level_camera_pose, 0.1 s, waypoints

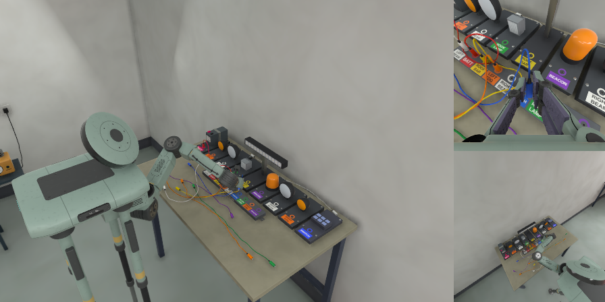R 52 1186 1486, 26 69 68, 94 0 -35, 12. Base. Camera 1301, -1 55 84, 100 1 0
R513797621526569568594500465012 B500500500

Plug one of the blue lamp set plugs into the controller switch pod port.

R514806629533558575591500459000
